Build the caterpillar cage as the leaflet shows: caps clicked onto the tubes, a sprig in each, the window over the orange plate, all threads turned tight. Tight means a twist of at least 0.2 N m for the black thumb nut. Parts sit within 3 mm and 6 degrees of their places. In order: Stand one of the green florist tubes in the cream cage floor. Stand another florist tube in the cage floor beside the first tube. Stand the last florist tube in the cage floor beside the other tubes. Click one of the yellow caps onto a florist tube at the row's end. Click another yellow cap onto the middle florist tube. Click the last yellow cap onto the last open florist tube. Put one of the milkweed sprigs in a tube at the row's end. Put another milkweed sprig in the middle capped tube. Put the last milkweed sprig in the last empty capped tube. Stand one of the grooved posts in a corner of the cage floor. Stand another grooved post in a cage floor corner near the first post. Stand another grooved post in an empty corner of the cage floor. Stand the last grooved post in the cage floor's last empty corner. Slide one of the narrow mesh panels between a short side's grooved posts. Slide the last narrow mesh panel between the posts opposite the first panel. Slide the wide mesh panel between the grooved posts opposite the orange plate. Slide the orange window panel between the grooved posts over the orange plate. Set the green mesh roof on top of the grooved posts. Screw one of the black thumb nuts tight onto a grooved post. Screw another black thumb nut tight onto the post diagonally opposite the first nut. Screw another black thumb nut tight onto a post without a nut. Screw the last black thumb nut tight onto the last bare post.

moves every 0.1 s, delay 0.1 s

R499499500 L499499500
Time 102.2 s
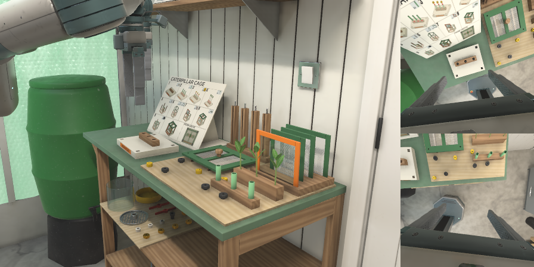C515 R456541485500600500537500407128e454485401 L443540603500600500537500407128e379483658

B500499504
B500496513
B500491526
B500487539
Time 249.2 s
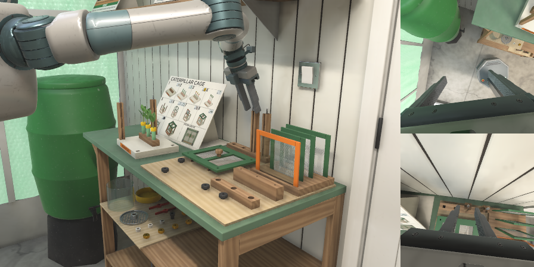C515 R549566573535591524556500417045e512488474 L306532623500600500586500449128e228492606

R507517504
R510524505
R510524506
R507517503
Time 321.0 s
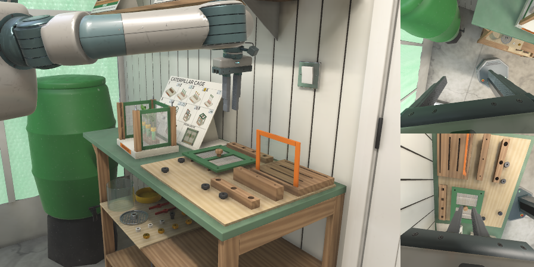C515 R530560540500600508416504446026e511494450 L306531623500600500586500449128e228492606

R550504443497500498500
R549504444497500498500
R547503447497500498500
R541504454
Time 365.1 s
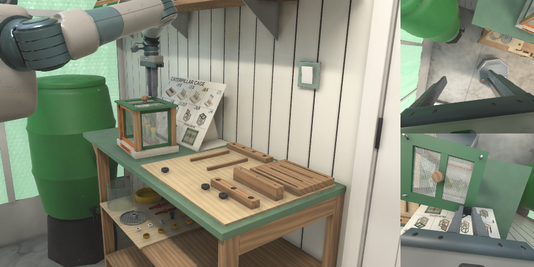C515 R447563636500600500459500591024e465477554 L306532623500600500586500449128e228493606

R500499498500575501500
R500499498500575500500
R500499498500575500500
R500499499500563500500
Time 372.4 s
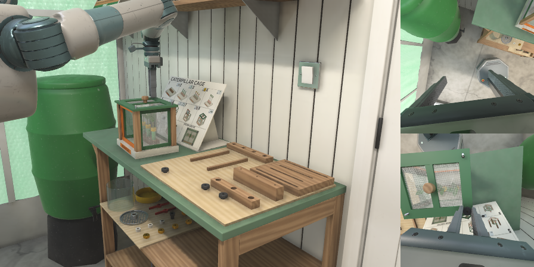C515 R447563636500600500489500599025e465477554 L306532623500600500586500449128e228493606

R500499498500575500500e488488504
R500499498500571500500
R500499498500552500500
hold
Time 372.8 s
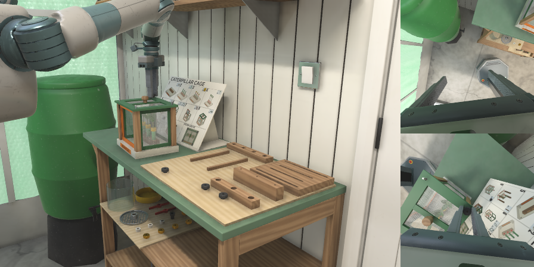C515 R447564636500600500562500578025e462472554 L306532623500600500586500449128e228493606

R501499498500511500500
hold
hold
hold
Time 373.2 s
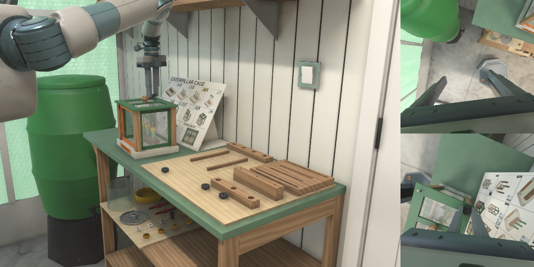C515 R447564636500600500570500572025e462472554 L306532623500600500586500449128e228493606

R500499498500500500510
R500499498500500500509
hold
hold
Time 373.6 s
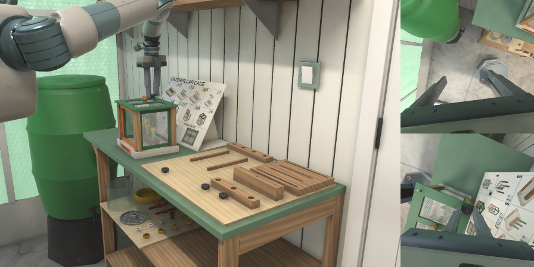C515 R447564636500600500570500572034e462472554 L306532623500600500586500449128e228493606

R500499499500488500500
R500499499500466500500
R500499498500444500500
R501499498500431500500
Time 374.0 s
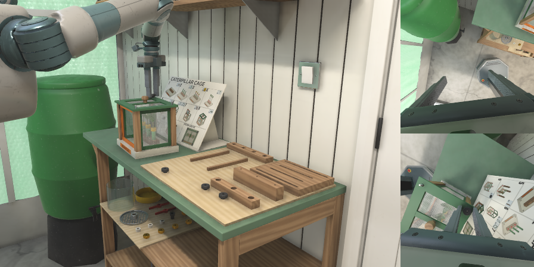C515 R447564636500600500547500588034e462474554 L306532623500600500586500449128e228493606

R501499498500427500500
R501499498501426500500
R500499498501425500500
R500499498501425500500
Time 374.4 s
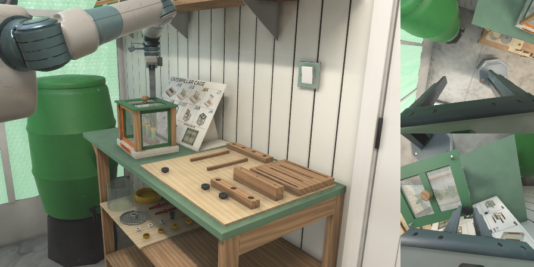C515 R447563636500600500467500594034e465478553 L306532623500600500586500449128e228493606

R500499498500425500500
R501499499500425500500
R501499499500425500500e501511502
R500500498500425500500
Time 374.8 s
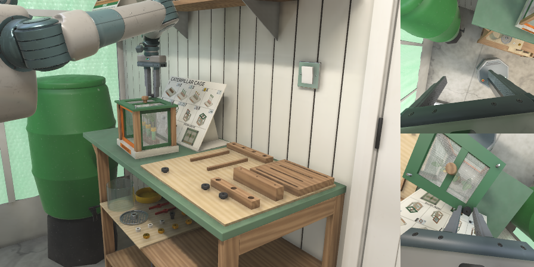C515 R447564636500600500408500538034e467482553 L306532623500600500586500449128e228493606

R500499498500425500500
R500499498500425500500
R500499498500425501500
R501499498500425501500
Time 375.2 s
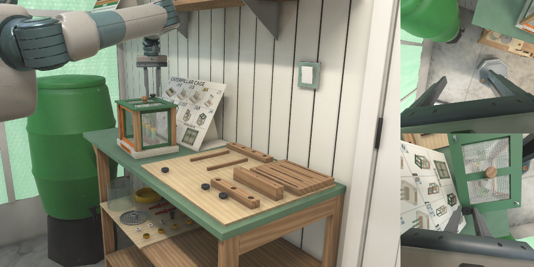C515 R447563636500600500410500457034e468484553 L306532623500600500586500449128e228493606

R501499498500425501500
R500499499501425500500
R500499498501425500500e500508502
R500499498501425500500
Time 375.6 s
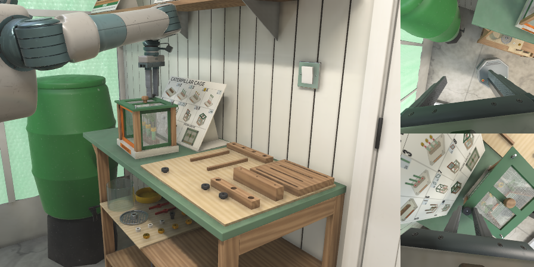C515 R447564636500600500472500404034e470487553 L306532623500600500586500449128e228493606

R500499498500426500500
R500499499500426500500
R500499499500425500500
R500499498500425500500
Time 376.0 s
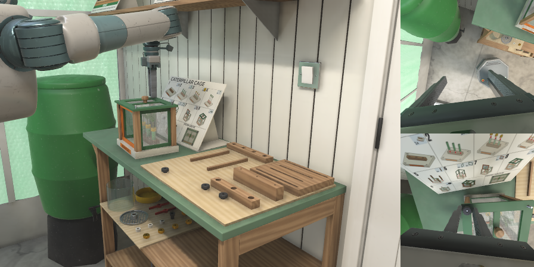C515 R447563636500600500552500414034e470490553 L306532623500600500586500449128e228493606

R501499498500425500500e498506502
R501499498500425500500
R500499498500437500500
R500500498500460500500
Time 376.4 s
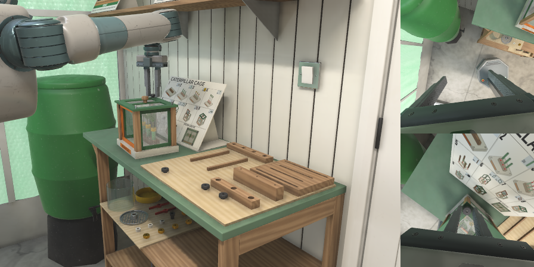C515 R447563636500600500598500479034e470491553 L306532623500600500586500449128e228493606

R500500498500481500500
hold
R500499499500499500466
hold
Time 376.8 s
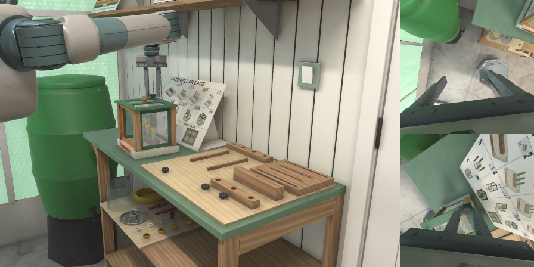C515 R447564636500600500600500496033e470492553 L306532623500600500586500449128e228493606

hold
hold
R500499498501512500500
R500499498501535500500
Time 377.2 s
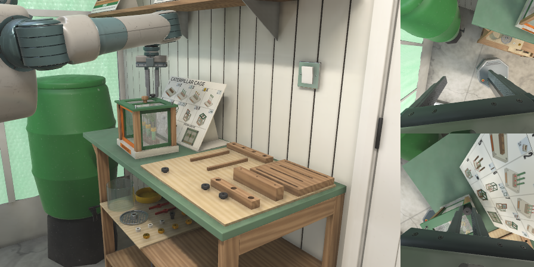C515 R447564636500600499600500494024e470492553 L306532623500600500586500449128e228493606

R501499498500556500500
R501499498500569500500e496494502
R501499498500573500500
R500499498500575500500
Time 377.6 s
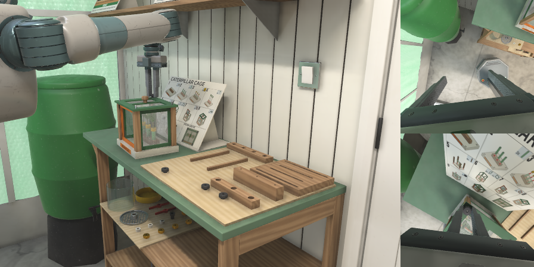C515 R447564636500600500574500433024e470490553 L306532623500600500586500449128e228493606

R500499498500575500500
R500499498500575500500
R500499498500575500500
R500499498500575500500
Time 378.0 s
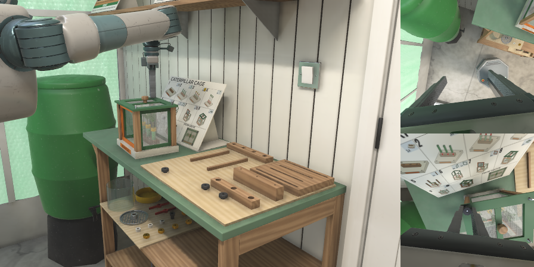C515 R447564636500600500500500400024e470488553 L306532623500600500586500449128e228493606

R500499498500575500500
R500499498500575500500e494492503
R501499498500575500500
R501499498500575500500
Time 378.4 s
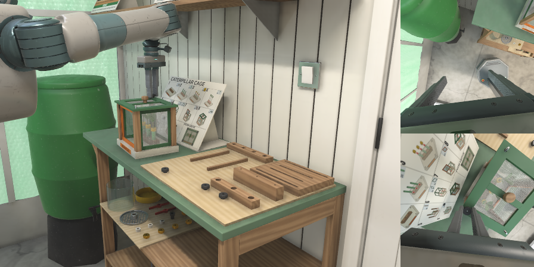C515 R447564636500600500426500433024e469485553 L306532623500600500586500449128e228493606

R501499498499575500500
R500499498499575500500
R500499498500575500500
R500499498500575500500e493491503
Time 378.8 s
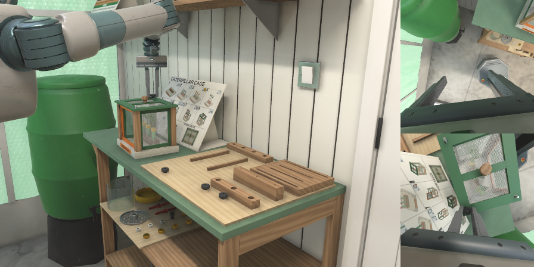C515 R447564636500600500401500511024e468483553 L306532623500600500586500449128e228493606

R500499498500575500500
R500499498500575500500
R500499499500575500500
R500499498500575500500
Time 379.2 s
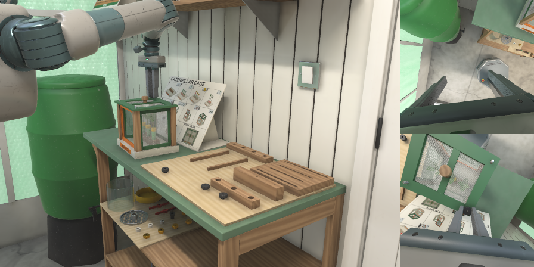C515 R447564636500600500441500581024e466479553 L306532623500600500586500449128e228493606

R500499498500575500500
R501499498500575500500
R501499498500575500500e489490504
R500499498500575500500
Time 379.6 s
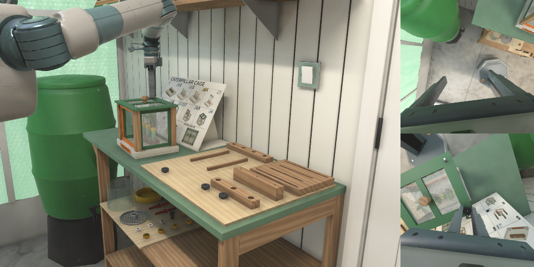C515 R447564636500600500521500598024e464476554 L306532623500600500586500449128e228493606

R500499498500563500500
R500499498500540500500
hold
hold
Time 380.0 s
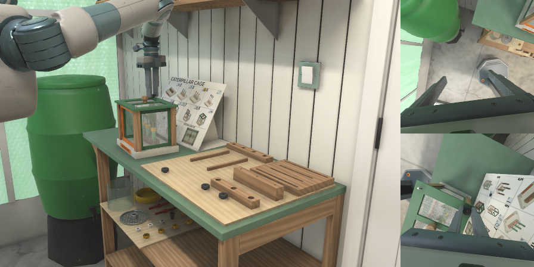C515 R447564636500600500569500573024e462473554 L306532623500600500586500449128e228493606

hold
hold
R500499499500500500510
hold
hold
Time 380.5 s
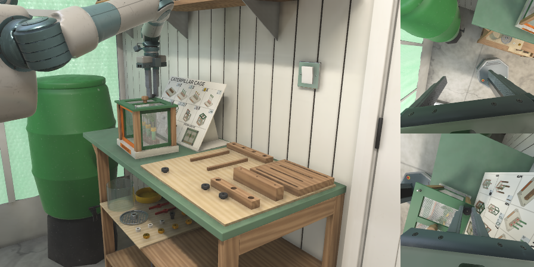C515 R447564636500600500569500572034e462473554 L306532623500600500586500449128e228493606

hold
R501499498500497500500
R501499498500478500500
R501499498500457500500
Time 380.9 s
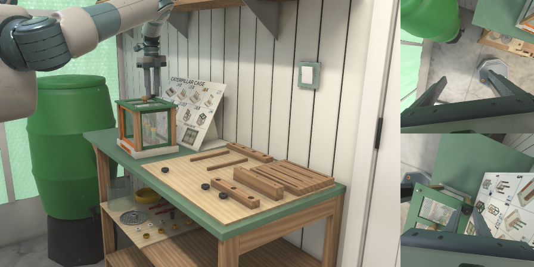C515 R447564636500600500566500575034e462473554 L306532623500600500586500449128e228493606

R500499498500439500500
R500499498500432500500
R500499498500430500500
R501499498500429500500
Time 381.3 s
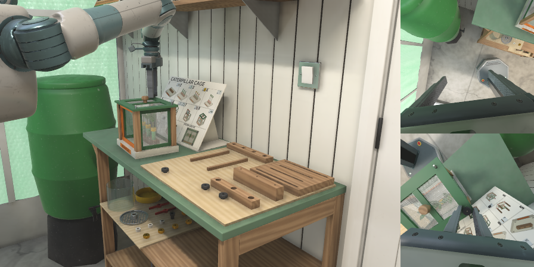C515 R447564636500600500501500600034e465477554 L306532623500600500586500449128e228493606

R500499498500429500500
R500499498500428500500e503511500
R500499498501429501500
R501499498501429501500
